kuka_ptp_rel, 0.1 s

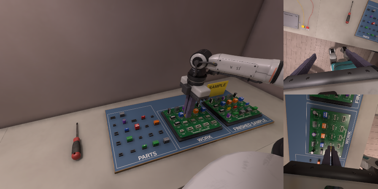R joints 74 95 -77 102 -89 87 -58, 342 -532 93, 0 1 -100, -91 41 0, 5. L joints 150 30 -110 97 141 -98 61, 350 130 396, 0 0 -100, 0 -100 0, 128. Torso joints 358. Base. Head -42 34. Camera 135 -60 525, 61 -56 -57, -68 -74 0

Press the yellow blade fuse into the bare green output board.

R: GRIP(0.0)
